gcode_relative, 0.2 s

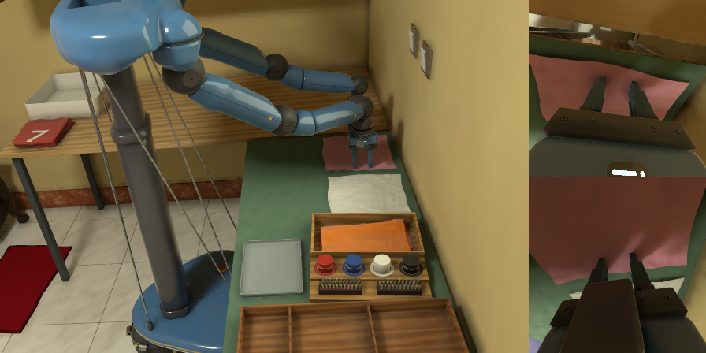R 647 -30 794, 1 0 -100, 97 -24 1, 42. L 694 158 794, 0 0 -100, 97 -24 0, 42. Base. Camera 97 -1543 1798, 11 83 -54, 98 -18 -9

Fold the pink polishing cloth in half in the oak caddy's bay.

T1 G91 G1 X0.0 Y0.1 Z0.3 A0.0 B0.0 C0.0 S36.2
T2 G91 G1 X0.7 Y-0.2 Z0.0 A0.0 B-0.2 C0.0 S35.3
